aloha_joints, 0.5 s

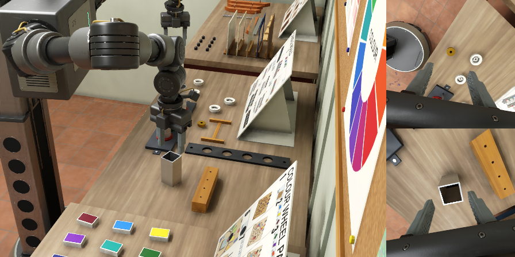R joints 115 38 -122 123 -66 8 -69, 450 -271 128, 0 0 -100, 86 -51 0, 60. L joints 134 60 -130 133 -75 14 81, 381 390 182, 0 -1 -100, 97 23 0, 60. Torso joints 718. Base. Camera 600 -1370 860, -7 85 -52, 100 9 2
[2.332, 1.043, -2.266, 2.325, -1.312, 0.253, 1.414, 0.55, 2.004, 0.666, -2.123, 2.142, -1.161, 0.138, -1.200, 0.54, 0.718, 0.000, 0.000, 0.000]

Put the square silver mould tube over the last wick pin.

[2.329, 1.036, -2.266, 2.324, -1.312, 0.252, 1.419, 0.55, 1.971, 0.664, -2.131, 2.132, -1.150, 0.106, -1.209, 0.54, 0.717, 0.000, 0.000, 0.000]
